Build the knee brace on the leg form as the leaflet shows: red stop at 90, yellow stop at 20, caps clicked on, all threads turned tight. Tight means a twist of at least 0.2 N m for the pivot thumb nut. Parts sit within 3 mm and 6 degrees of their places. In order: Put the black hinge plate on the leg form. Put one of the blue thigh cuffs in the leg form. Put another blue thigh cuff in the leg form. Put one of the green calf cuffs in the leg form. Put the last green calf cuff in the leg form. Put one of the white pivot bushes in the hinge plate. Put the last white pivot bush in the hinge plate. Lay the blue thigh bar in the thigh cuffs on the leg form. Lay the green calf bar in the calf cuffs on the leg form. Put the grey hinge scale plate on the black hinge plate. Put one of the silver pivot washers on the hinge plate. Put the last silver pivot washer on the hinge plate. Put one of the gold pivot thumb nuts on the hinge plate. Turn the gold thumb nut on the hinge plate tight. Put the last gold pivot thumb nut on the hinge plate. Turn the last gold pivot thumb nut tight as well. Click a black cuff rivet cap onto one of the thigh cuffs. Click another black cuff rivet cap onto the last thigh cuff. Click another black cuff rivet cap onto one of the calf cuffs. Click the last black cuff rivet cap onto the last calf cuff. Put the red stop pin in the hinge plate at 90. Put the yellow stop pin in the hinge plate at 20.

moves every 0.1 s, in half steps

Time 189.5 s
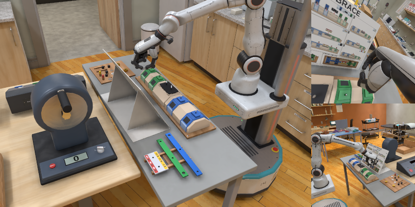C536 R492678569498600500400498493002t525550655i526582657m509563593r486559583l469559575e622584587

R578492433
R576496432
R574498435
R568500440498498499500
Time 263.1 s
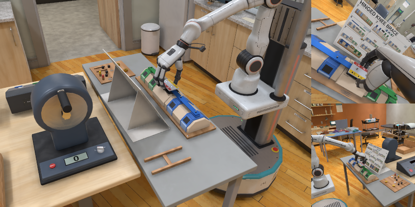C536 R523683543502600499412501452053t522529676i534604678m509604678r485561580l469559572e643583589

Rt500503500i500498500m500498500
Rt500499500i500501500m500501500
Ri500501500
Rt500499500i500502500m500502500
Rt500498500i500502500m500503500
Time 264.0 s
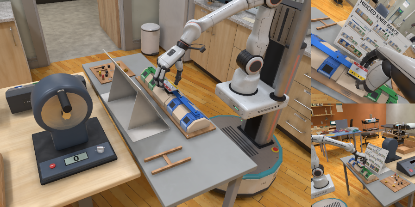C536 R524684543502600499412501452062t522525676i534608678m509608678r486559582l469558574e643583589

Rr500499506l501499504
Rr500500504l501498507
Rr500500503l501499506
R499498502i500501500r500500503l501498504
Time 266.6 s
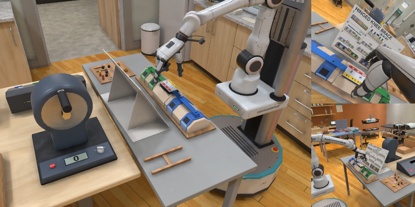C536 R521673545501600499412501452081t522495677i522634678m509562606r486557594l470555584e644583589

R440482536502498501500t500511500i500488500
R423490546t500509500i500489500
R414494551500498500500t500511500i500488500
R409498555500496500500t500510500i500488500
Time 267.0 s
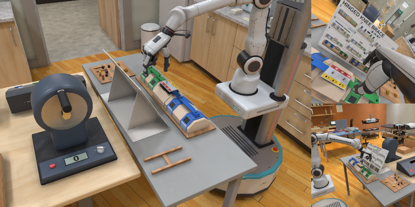C536 R503671555502600499413502450059t522509677i522619678m509562606r486557594l470555584e631583587

R412500555t500509499i500488492
R412502555500498503500t500509500i500488485
R413504553500498503500t500509496i502489480
R410508554500498503500t500510490i502490487
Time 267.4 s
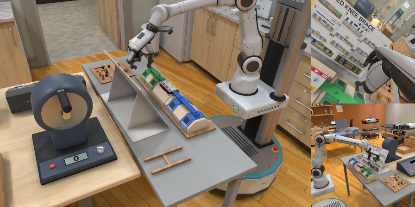C536 R484672566502600499415502448038t522522674i523601659m509562606r486557594l470555584e612586588

R410510554500498503500t501511481i502490494
R412512555500498503500t500506486i501490499
R413514556500498503500t501507489i500495500
R416516553500498503500t501510495i500495500
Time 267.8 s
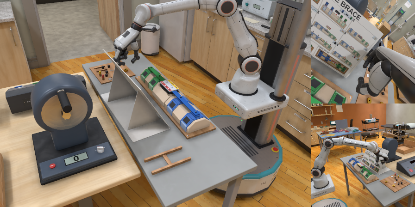C536 R464675579503600500416502446022t523533656i524591656m509561606r486557594l470555584e592595592

R418518549500498503500t502510497
R423518548500498503500t501507499
R432520543
R439522537500498503500i500499500
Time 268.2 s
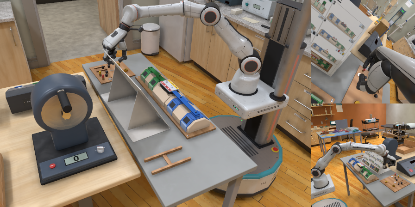C536 R448680589503600500417502445012t524542654i525589656m509561606r486557594l470555584e575609597

R446528530t500502500
R458532524t500503500
R469536519500500503500t501500500i500498500
R481536513t501503499i501495498m500500497r500500498l500500498
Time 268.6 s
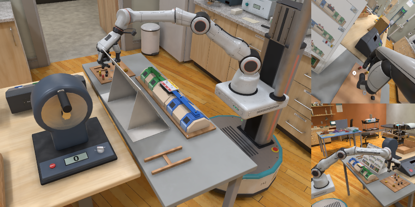C536 R439688594503600500417502444009t525544654i525588657m509561605r486557594l470555584e564622600

R491534506t500501500i500499500m500501500r499500500l500500501
R497526500500500503500t500504499i500497499m500500499r500500499l500500499
R501520498t500500501i500502501m500500502r500500501l500500501
R503514500
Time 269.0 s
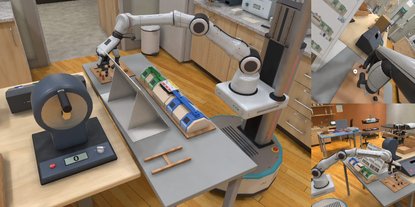C536 R438694594502600500417502444006t525546654i525587656m509561605r486557593l470555584e563624601

R503508500
hold
R501498498
hold
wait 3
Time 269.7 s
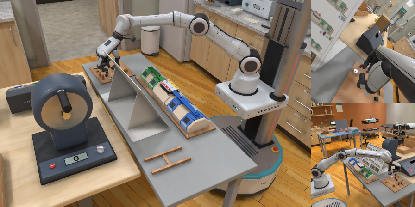C536 R438695594502600500417502444007t525546655i525588657m509561606r486557594l469555584e563624601

hold
hold
hold
R503496500
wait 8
R504514488
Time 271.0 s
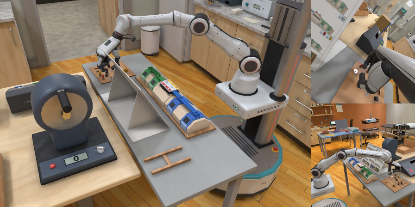C536 R438695594502600500417502444007t525546655i525588657m509561606r486557594l469555585e563624600

R502532480
R504540478
R503536485499500502500
R503530490
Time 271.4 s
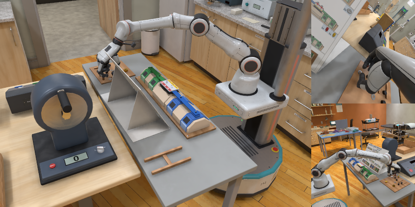C536 R438703590502600500417501444007t525546655i525588657m509561606r486557594l469555585e563624599

R502526494
R502518497
R503514500
R503514500
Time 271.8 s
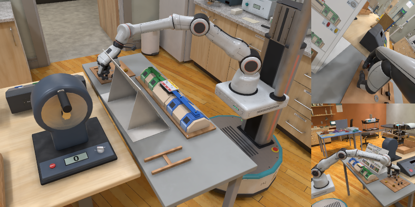C536 R438706589500600499417500444007t525546655i525588657m509561605r486557594l469555585e563624599

hold
Rm499501501
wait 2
Rm500501502
hold
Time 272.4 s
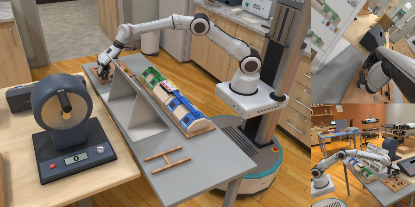C536 R437706590499600499417499444008t525545655i525588657m508562605r486557594l469555585e563624599

hold
R506510499m500501502
R506506499
Rm500501502
Rm500501502
hold
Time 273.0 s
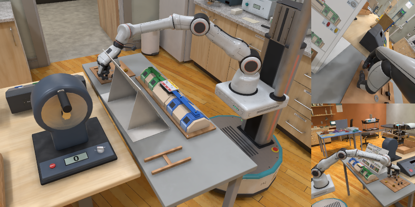C536 R438706590500600499417499444008t525545655i525588657m509562605r486557594l469555585e563624599

hold
hold
R503504500
R503502500
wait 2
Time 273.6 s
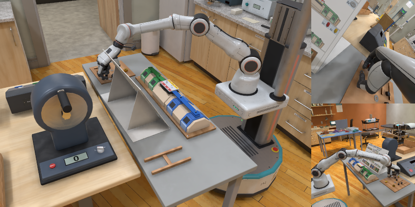C536 R438705590500600499417500444008t525545655i525588657m509562606r486557594l469555585e563624599

Rm500500501
R504502498
hold
hold
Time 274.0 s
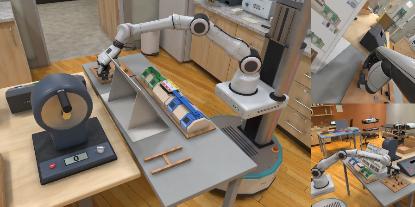C536 R438705589500600500417500444008t525545655i525588657m509562606r486557594l469555585e563624599

R503490500
R503478500
R503466500m500500499
R503462500
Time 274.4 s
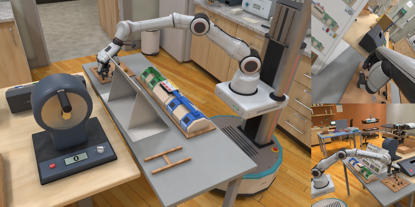C536 R438702589501600500417501444008t525545655i525588657m509562606r486557594l469555585e563623599

R504468501498514499500
R505478503497528500500
R507488505497534500500
R507496505496534499500
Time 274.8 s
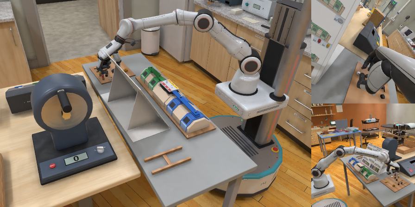C536 R439697590501600497408500461008t525545655i525588657m509562606r486557594l469555585e567618597

R505498503496534499500
R505498503497534500500
R505496503497534500500
R507498505497532500500
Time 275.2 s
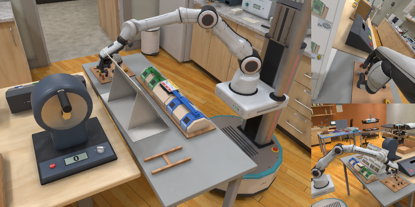C536 R439697591501600493401500484008t525545655i525588657m509562606r486557594l469555585e571612595

R507498505499532502500
R505498503499534502500
R505498503497534500500
R505498503497532500500
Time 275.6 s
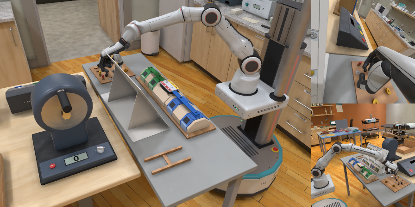C536 R440697592498599490401499512008t525545655i525588657m509562606r486557594l469555585e575609593

R508498503498534499500
R508498503498534499500
R507498505497534498500
R505498503497530498500
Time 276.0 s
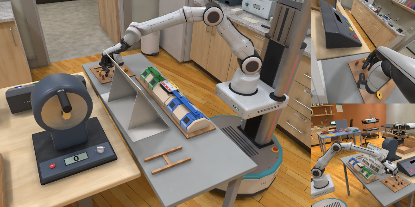C536 R441697593496599487407501537008t525545655i525588657m509562606r486557594l469555585e576607590

R504500501500518500500
R503498500
hold
hold
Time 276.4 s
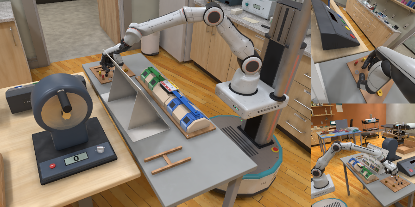C536 R441698593495599488409501542008t525545655i525588657m509562606r486557594l469555585e576607589

hold
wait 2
R493510493501500498500
R486524485501502498500
R487532483501502498500
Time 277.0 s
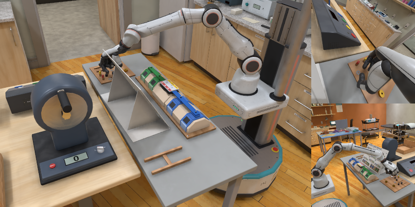C536 R439700591496599489409501542008t525545655i525588657m509562606r486557594l469555585e574609589

R491528489501500498500
R496522495
R500520497
R501512498
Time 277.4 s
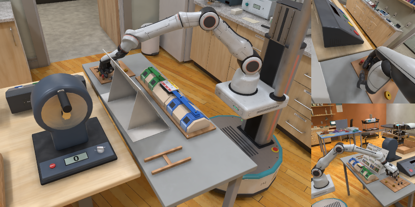C536 R438706590497599489409502542008t525545655i525588657m509562606r486557594l469555585e571612588

R503510500
hold
hold
Ri499500500
Rt499501500
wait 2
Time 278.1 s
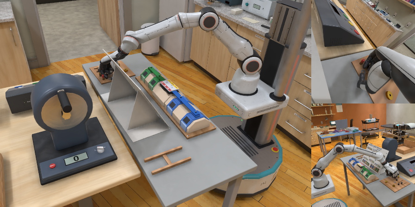C536 R438707590497599489409502542007t524546655i525588656m509562606r486557594l469555585e571612588

Rt500505500i500495500
hold
hold
Rt500498500i500499500
Rt500500499i500498499m500500499r500500499l501500499
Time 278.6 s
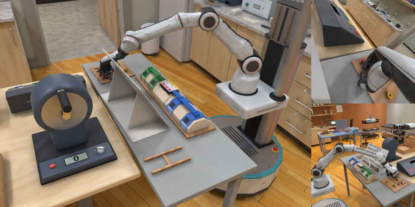C536 R438707590497599489409502542002t524549655i525584656m509562605r486557594l470555584e571612588

Rt501502498i501496498m500499495r500500496l501501496
R503496500
R503490500m500500495r500500496l501501496
R500482500t500503499i500497499m500500495r500500496l501501497
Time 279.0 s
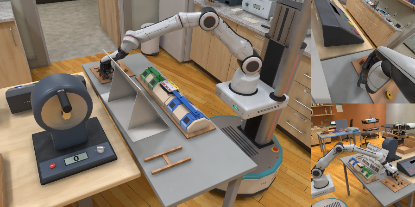C536 R438707590497599489410502543002t525549654i526583656m509561600r486557589l470556580e571612588

R500476500m500500496r500501496l500501497
R502480501m500500496r500501496l500501497
R503488500t500504499m500501496r500501496l500501497
hold
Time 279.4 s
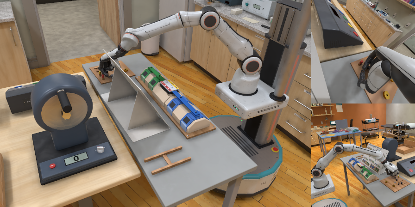C536 R438704590497599489410502543002t525549655i525583656m509562593r486558583l470558575e572611588

Rm500501497r499502498l500501498
hold
hold
R502476501
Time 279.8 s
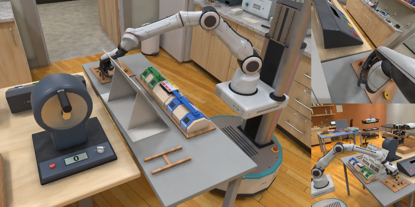C536 R438703590497599489409502542002t525549655i525583656m509563591r486560582l469559574e572611588

R504452498
R516432492500496500500
R531430481500492500500
R554434470500490500500
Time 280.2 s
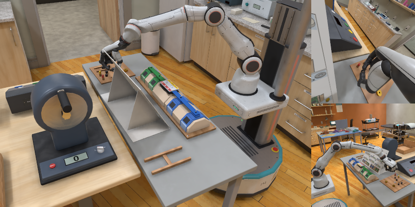C536 R442689587497599489408501539002t525549655i525583656m509563591r486560582l469559574e577606587

R575446458500490500500
R586462449500490500500
R590472446498488499500
R592480448497488498500
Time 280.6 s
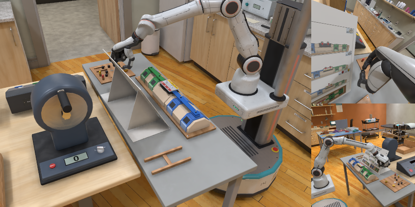C536 R461682576496599489405500532002t525549655i525583656m509563591r486560582l469559574e594594585

R594482447498488496500
R596484446500488497500
R594484444500488497500
R596488446498488496500
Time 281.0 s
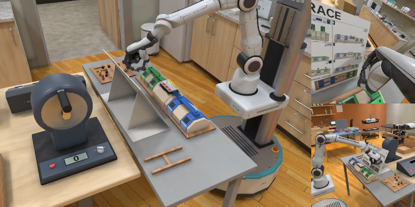C536 R478679566497599488403500525002t525549655i525583656m509563591r486560582l469559574e612586584

R596492446498486496500
R594494444500486497500
R592496443500488497500
R587500447498490496500
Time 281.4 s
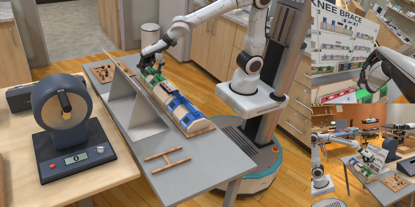C536 R501677552498599488401499515002t525549655i525583656m509563591r486560582l469559574e629583586

R581502452498490496500
R573502456500490497500
R566502459500492497500
R558502463498492496500
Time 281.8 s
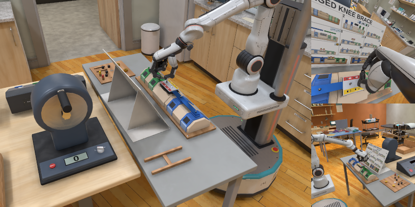C536 R516677543499599488400500509002t525549655i525583656m509563591r486560582l469559574e641583589

R551504470498492496500
R543506474
R535508478
R527510483500498497500
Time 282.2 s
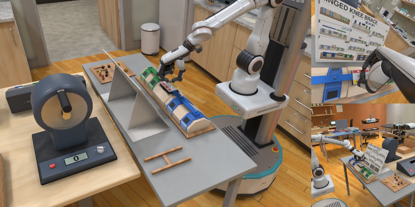C536 R525679538500599488400500506002t525549655i525583656m509563591r486560582l469559574e646583592

R519512491
R511512495
R503508500
R500504500
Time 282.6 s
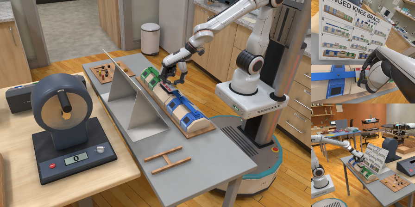C536 R527681537500599488400501505002t525549655i525583656m509563591r486560582l469559574e647583592

hold
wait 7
R499500502
hold
R499500502
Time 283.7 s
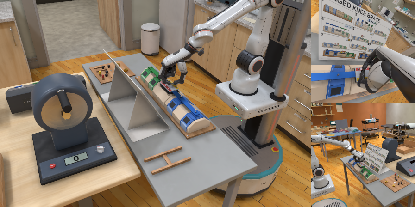C536 R526681537501599487400501505002t525549655i525583656m509563591r486560582l469559574e646583592

hold
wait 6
R502502501
R502504501
R502506501
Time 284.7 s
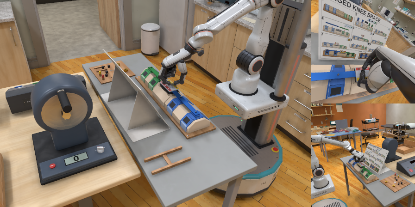C536 R526682537501599487400501505002t525549655i525583656m509563591r486560582l469559574e646583592

R500508503
R500508503
R502508501
hold
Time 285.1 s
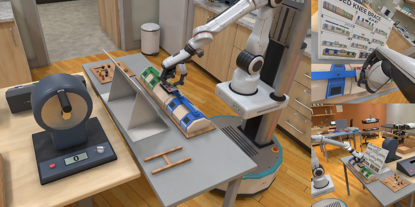C536 R527684537501599487400501505002t525549655i525583656m509563591r486560582l469559574e646583592

hold
hold
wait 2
R499504502
R499508502502500501500
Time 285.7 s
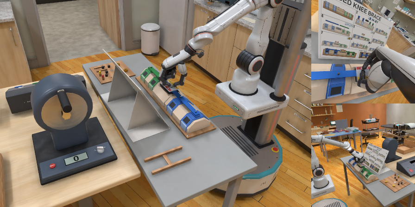C536 R526684537501599487400501505002t525549655i525583656m509563591r486560582l469559574e645583592

R500510500
R502508501t500503499r500501499
R502504501t500501500i500499500r500500499
Rt500499500i500501500r500499500
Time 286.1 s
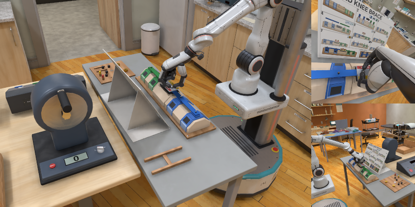C536 R526686537500599488400501505002t524549655i525583656m509563591r486560582l469559574e645583592

R500498500501500498500t500498500i500502500
Rt500497500i500503500
Rm500499506r500498504l500499502
Rm500500509r500497505l501496505
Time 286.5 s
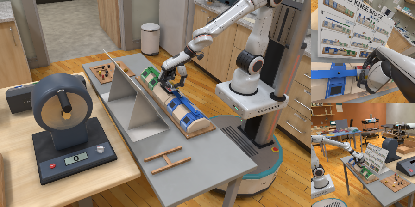C536 R526686537501599489400502505006t524547655i525586657m509562593r486558583l469559575e644583591

Rm500500509r500499508l500498504
Rm500500507
Rr500501505l501500502
Rm499500503r500500503l501500502
